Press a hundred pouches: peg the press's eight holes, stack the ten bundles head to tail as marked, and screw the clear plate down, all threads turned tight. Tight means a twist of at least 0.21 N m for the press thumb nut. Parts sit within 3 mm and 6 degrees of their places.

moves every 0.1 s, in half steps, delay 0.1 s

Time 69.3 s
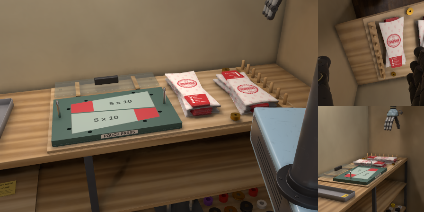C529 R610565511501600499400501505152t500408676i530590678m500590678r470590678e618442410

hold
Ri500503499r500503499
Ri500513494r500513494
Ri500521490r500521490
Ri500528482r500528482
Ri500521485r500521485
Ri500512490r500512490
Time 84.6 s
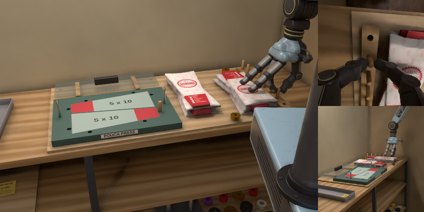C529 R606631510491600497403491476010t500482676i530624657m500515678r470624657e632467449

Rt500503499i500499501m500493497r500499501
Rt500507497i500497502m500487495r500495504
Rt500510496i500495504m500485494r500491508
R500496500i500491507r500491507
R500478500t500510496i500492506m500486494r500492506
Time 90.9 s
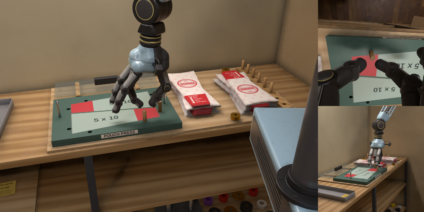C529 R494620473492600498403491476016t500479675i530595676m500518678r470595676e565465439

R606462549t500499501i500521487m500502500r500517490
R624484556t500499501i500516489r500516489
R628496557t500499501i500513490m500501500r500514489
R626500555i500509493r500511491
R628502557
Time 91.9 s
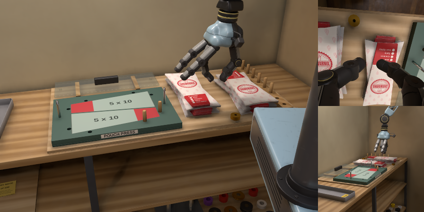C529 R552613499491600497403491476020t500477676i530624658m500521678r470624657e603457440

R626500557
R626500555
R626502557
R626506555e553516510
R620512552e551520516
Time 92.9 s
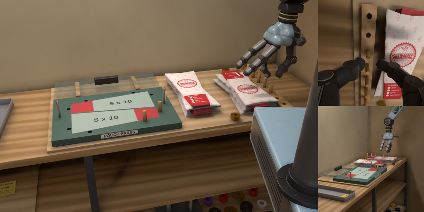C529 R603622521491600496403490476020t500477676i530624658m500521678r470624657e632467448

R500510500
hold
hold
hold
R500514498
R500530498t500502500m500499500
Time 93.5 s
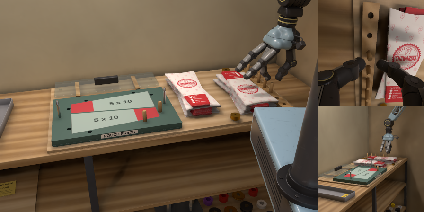C529 R603624521492600497403491476020t500477676i530624658m500521678r470624657e632468450

R498538500t500502499m500498499r500500501
R498532500t500505498i500499501m500493498r500498502
R500518500t500503500i500501499m500498500r500500501
Rt500504501m500497501
Rt500503501m500498501r500503497
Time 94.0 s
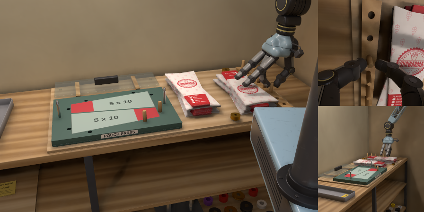C529 R603631521492600497403491476013t500480675i530623659m500517677r470622660e632472454

Rt500504501m500497501
Rt500505500i500502498m500495500
Rt500502499m500497499
Rt500505497i500499500m500491496r500501499
Rt500509495i500496504m500485493r500497502
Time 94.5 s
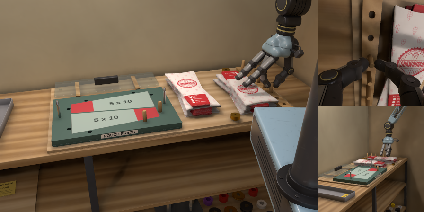C529 R603631521492600497403491476009t500484677i530622659m500516679r470621660e632472454

Rt500510495i500492506m500485493r500493505
R500496498t500510496i500492506m500485494r500493506
R500478498i500492506r500495503
R498452500i500492505r500498501
R488420495i500493505r500498502
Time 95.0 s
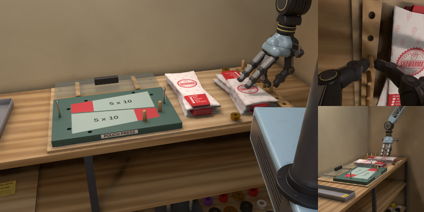C529 R603629521492600497403491476006t500484675i530613667m500514677r470610669e632471453

R473402488r500493504
R438408473i500495503r500494504
R403430460i500499500r500499501
R376462450i500502499
R366484445i500499500
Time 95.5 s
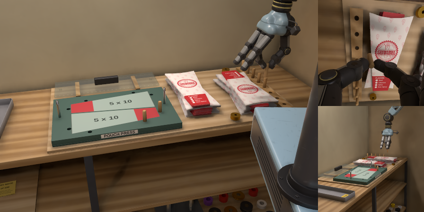C529 R592609517492600498403491476006t500484675i530603673m500514677r470601675e626459441

R366498443
R366500443i500498501
R364500443i500497502
R364500443i500496502
R366500443i500497501
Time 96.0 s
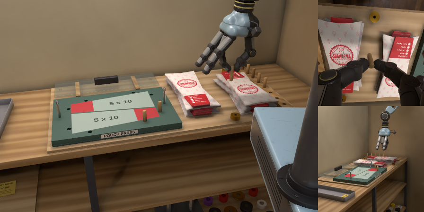C529 R559607503492600498403492476006t500484675i530604673m500514677r470606672e609455437

R366500445
R366500443i500498501
R364500443i500496502
R366500443
R366500443
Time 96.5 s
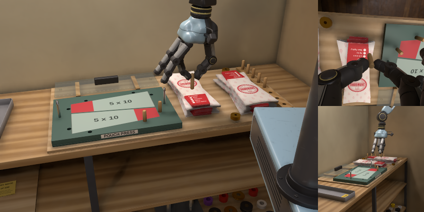C529 R525607489492600498403492476006t500484675i530598675m500514677r470606672e591456436

R366500443
R366498443
R366498443
R366500443
R366500443
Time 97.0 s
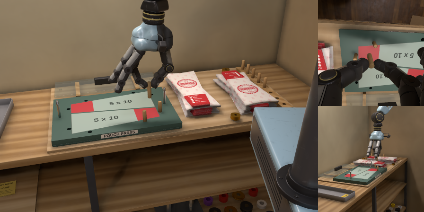C529 R492607475492600498403492476006t500484675i530596676m500514677r470606672e571460435

R366502441
R368508443
R378522448
R407550460
R442572475
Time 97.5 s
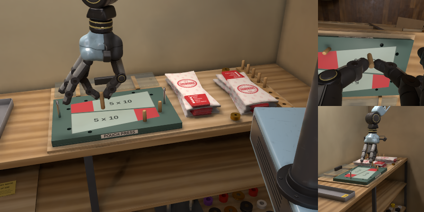C529 R459609461493600498403492476006t500484675i530596676m500514677r470606672e550469433

R477570490
R492552499
R502526500
R502510498
R502500500
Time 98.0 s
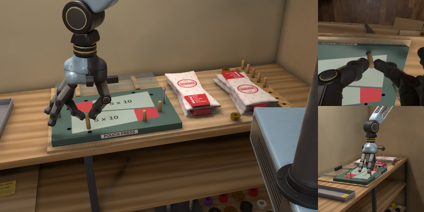C529 R451623457492600498403492476006t500484675i530596676m500514677r470606672e540478435

hold
hold
hold
Rt500512496m500481492
R502504500t500518492i500501499m500471485r500503498
R502508502t500521491i500500499m500468483
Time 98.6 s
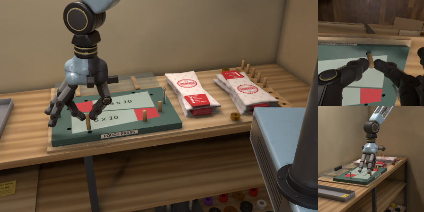C529 R451623457492600498403492476006t500484675i530596676m500514677r470606672e540478435

R504512502t500521490i500499500m500468482r500502498
R502512502r500501499
R502512500
R500512500
R500512500
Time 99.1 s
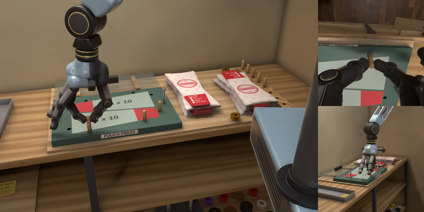C529 R451626458492600498403492476005t500485675i530595676m500514677r470604673e539479436

R502514500
R502516500
R502516500
R502518500
R502520500
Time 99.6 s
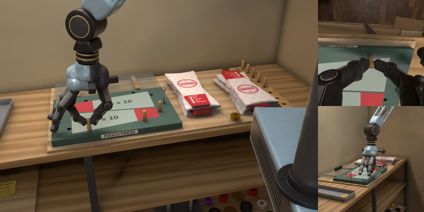C529 R451628458492600498403491476005t500485675i530595676m500514677r470603673e538480437

R502518500
R502516498
R502514500
R502514500
hold
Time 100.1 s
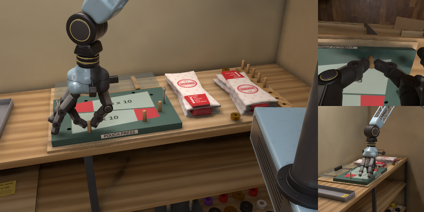C529 R451630458492600498403491476005t500486675i530595676m500514677r470603673e538481437

hold
R500506500t500511495m500481492r500503498
R500500500t500501500m500498500r500501500
R500498500t500499500m500500501
Rm500501500
R502498500t500499499
R502492500m500500499
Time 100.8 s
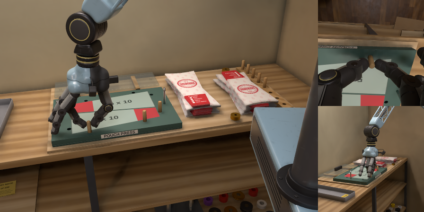C529 R451630458492600498403492476009t500484675i530595676m500517678r470604673e538481437

R502474500t500495500i500504498m500503499r500501500
R506454500t500495500m500503499
R521430510r500502499
R542422522t500497501i500513493m500501501r500509494
R577436538t500498501i500519488m500501501r500511492
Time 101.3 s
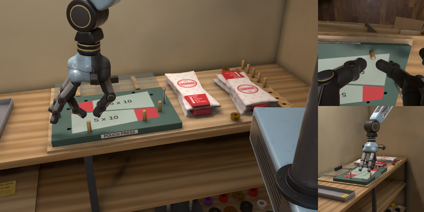C529 R454619459492600498403491476017t500479675i530599674m500520677r470604673e542476435

R606462553t500498501i500519488r500516488
R623484562i500515489r500511491
R625494564i500509493r500509493
R625500563i500506495r500506495
R625502563r500505495
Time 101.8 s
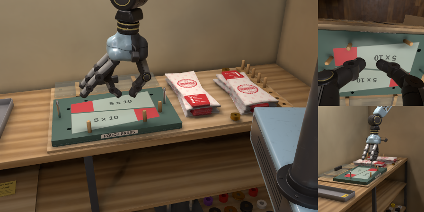C529 R481612472491600498403491476019t500477676i530622659m500520678r470620661e562465437

R627502563
R627500563i500501499e571484510
R625500564r500505496
R625500564r500505496
R627500563
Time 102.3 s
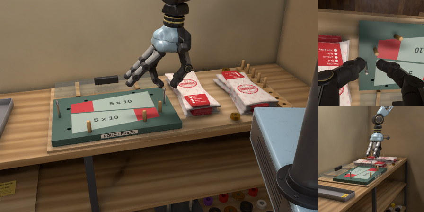C529 R512612488491600498403491476019t500477676i530624657m500520678r470621661e581461441

R627500563r500503497
R625500563
R625500563
R625500563500500498500
R625500564
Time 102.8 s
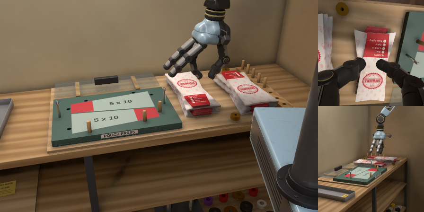C529 R544612504491600497403491476019t500477676i530624657m500520678r470625657e600460444

R625500564
R627500563
R627500563
R625500563
R623506562
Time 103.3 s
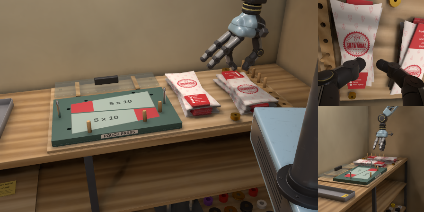C529 R575612519492600497403491476019t500477676i530624657m500520678r470625657e617463447

R619512560
R600532548
R573548536
R541552519
R517542509
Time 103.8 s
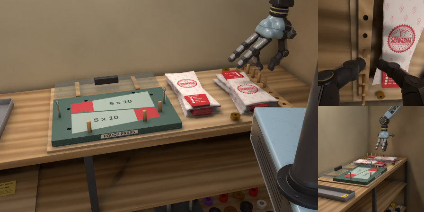C529 R599619532491600497403491476020t500477676i530624657m500520678r470625657e631470453

R504524502
R500510500
hold
hold
hold
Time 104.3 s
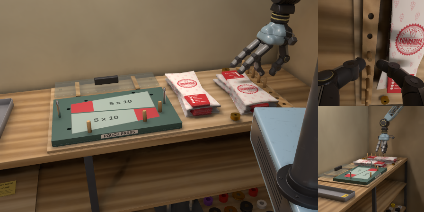C529 R601624532492600497403491476020t500477676i530624657m500520678r470625657e632474456

R498514500
R498530502t500501500m500499500
R498538502m500498500
R500530502t500504499i500496503m500494498r500496504
R502516498t500502500i500501500m500498500r500500501
R502506498t500504500m500497501
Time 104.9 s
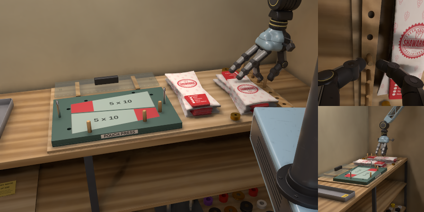C529 R600630532492600497403491476017t500478676i530624657m500518677r470624657e632477459

Rt500504500m500498501
Rm500497501r500501499
Rt500504500m500495500
Rt500501500m500498499
Rt500504498i500496504m500492496r500499501
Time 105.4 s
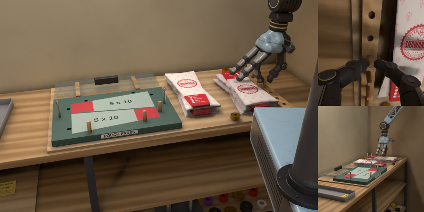C529 R601631532492600497403492476010t500483676i530625657m500515679r470623658e632478459

Rt500508497i500493506m500486494r500495504
Rt500509496i500493506m500485493r500491507
R500496500t500510496i500492506m500485494r500491507
R500476500i500492506r500492506
R498452500i500492506r500492505
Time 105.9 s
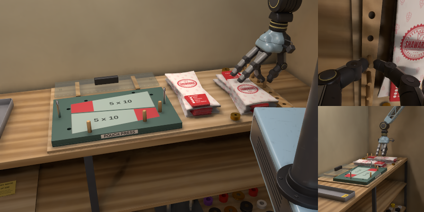C529 R601631532492600497403492476007t500483675i530618663m500513677r470616664e632477459

R488420495i500492505r500492505
R473404488i500492505r500492505
R438406473i500492505r500492505
R403428458i500492505r500492504
R376460450i500492504r500495502
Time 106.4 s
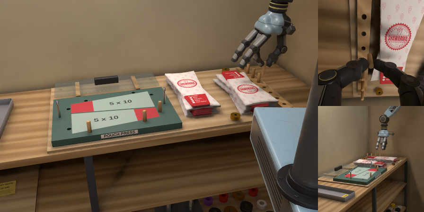C529 R595612530492600498403492476007t500483675i530606671m500513677r470604672e629467449

R366486445
R364498443498500500500r500496502
R364500441i500496501r500496502
R364500443
R366500443
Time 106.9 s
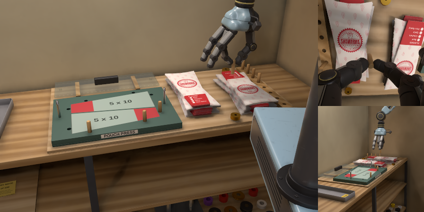C529 R563607516493600497403492476007t500483675i530597675m500513677r470597676e612461445

R364500443
R364500441
R364500441
R366500443
R366500443
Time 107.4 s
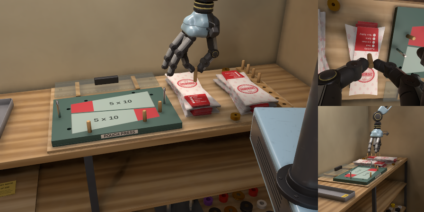C529 R529607502493600497403492476007t500483675i530594676m500513677r470595676e594460443

R366500443
R366498443
R366498443
R366500441
R366500441
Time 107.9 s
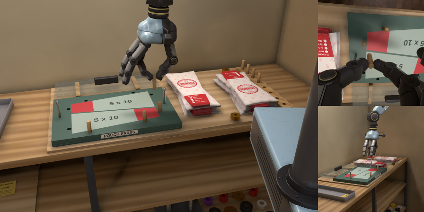C529 R496607488493600497403493476007t500483675i530594676m500513677r470595676e575464442

R366498443
R366498443
R364500443
R366502441
R368510443
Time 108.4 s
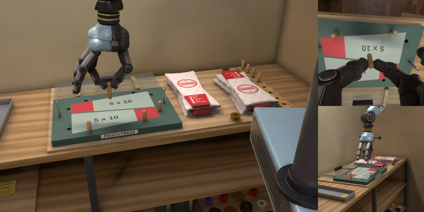C529 R462607474493600497403493476007t500484675i530594676m500513677r470595676e554471439

R376522448
R407552460
R442572475
R477572490
R494552498
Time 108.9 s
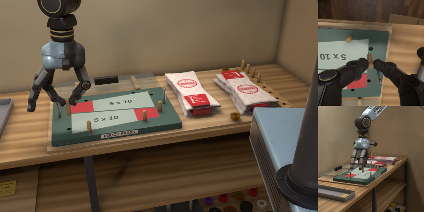C529 R435616462494600497403493476007t500484675i530595676m500513677r470595676e534485437

R504528500
hold
R502500502
hold
hold
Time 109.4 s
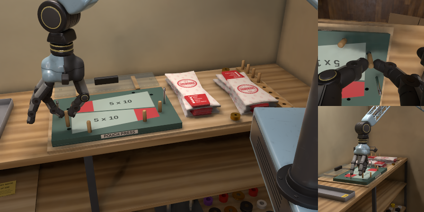C529 R434623462493600498403492476007t500484675i530595676m500513677r470595676e531488438

R502502500t500515493i500502499m500478490r500502499
R502506500t500521490i500502500m500470484r500501499
R504510500i500501500m500469484
R502512500i500499501r500499500
R502512500
R500512498
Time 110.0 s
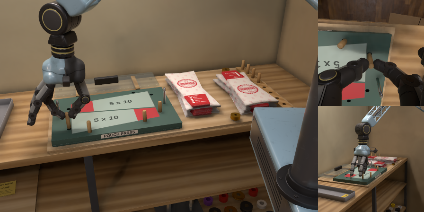C529 R435625462493600498403492476005t500485675i530596676m500513677r470596675e531489438

R500512498
R502512498
R502514500
R502514500
R500516500
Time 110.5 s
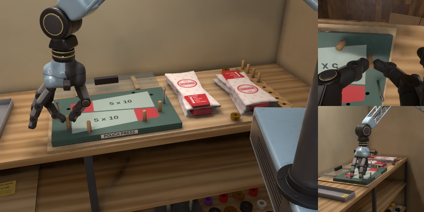C529 R435628462492600498403492476005t500485675i530595676m500513677r470595676e530490439

R500516500
R502516500
R502514498
R502514498
hold
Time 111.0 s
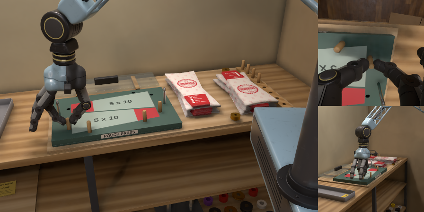C529 R435630462492600498403492476005t500485674i530595676m500513677r470595676e529491439

hold
R500506500t500514494m500477490
R500500500t500504499m500493498
R500500500t500499500m500500501
R502500500m500501500
R502498500t500500499
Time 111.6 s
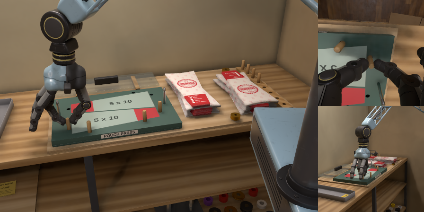C529 R435630462492600498403492476008t500483675i530595676m500515678r470595676e529491439

R500492500t500499500m500500499
R502474500t500497500m500502499
R506452502t500496500m500503499
R521428510
R545420520i500513493m500503500r500513493
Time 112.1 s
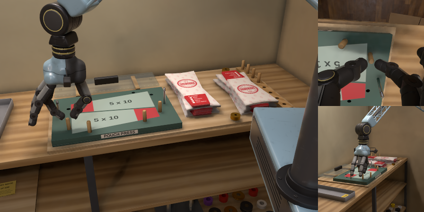C529 R436623462492600498403492476014t500480675i530595676m500518677r470595676e531489438

R579436539t500498501i500517491m500502501r500520489
R608462555t500498501i500520488m500502501r500518490
R623486564i500516489r500514490
R625496564i500513490r500512491
R627500563i500509492
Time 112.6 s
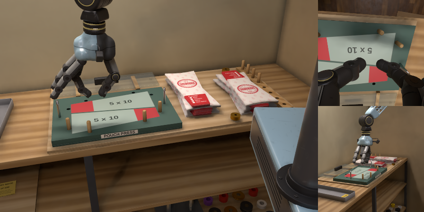C529 R458612474492600498403492476019t500478675i530617663m500520678r470616664e548475440

R627500563t500499500i500506495r500506495
R627500565r500502498
R627500565
R625500564r500504496
R627500563
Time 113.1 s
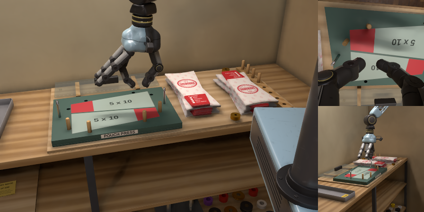C529 R490612489492600497403491476020t500477676i530625657m500520678r470622660e569469445

R627500563
R627500565
R625500564
R625500564e566494507
R627500565
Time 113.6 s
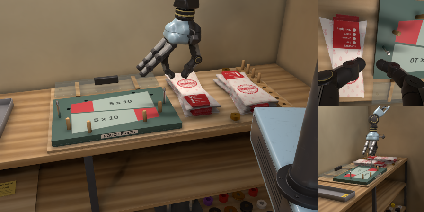C529 R521612505492600497403491476020t500477676i530625657m500520678r470622660e588466449

R627500563
R627500563
R625500563
R625500563
R627500565
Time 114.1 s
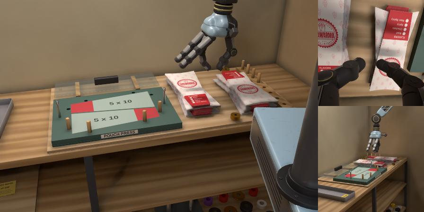C529 R553612521492600497403491476020t500477676i530625657m500520678r470622660e606466451

R627500565
R625502564
R623506562
R622512558
R602528549
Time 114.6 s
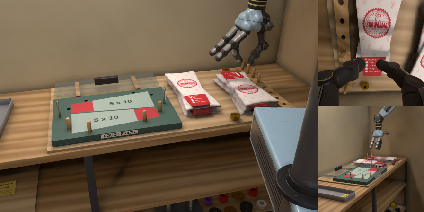C529 R584613537492600497403491476020t500477676i530625657m500520678r470622660e622471455

R575544538
R540552523
R517544509
R506524500
hold
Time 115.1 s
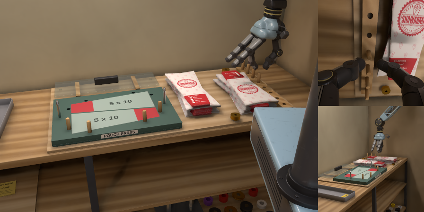C529 R598623543492600496403491476020t500477676i530625657m500520678r470622660e631480461

R500500500
hold
hold
R498516500
R498532500t500501500m500499500r500503497
R498540500m500498499
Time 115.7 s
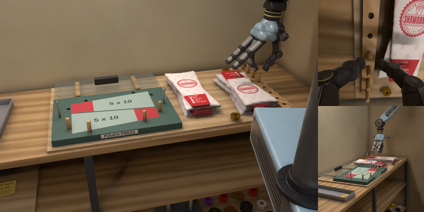C529 R598625543492600497403492476020t500477676i530625657m500520678r470622660e631480462

R500532502t500504499i500497503m500493498r500501499
R500518500t500502500i500500499m500498500r500504497
Rt500504501i500500499m500497501
Ri500502498m500498501
Rt500504501m500496501
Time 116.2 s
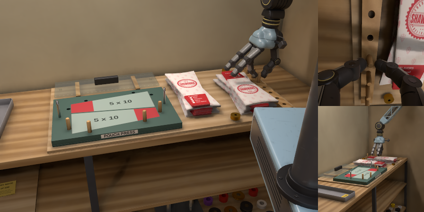C529 R598631543492600497403492476013t500480676i530623657m500517678r470623658e631484465

Rt500505500i500501500m500495500
Rt500501500m500499500
Rt500504498i500497502m500494497r500498501
Rt500508496i500494505m500488494r500493506
Rt500511495i500493506m500483492r500493506
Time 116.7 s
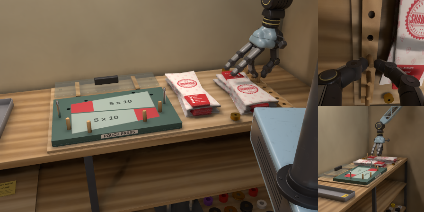C529 R598631543492600497403492476008t500483676i530623658m500514678r470623658e631484465

R500496500i500492506m500485493r500492506
R500478500i500492506m500485494r500492506
R498452500i500492506r500492506
R490420497i500492505r500492505
R473404492i500492505r500492505
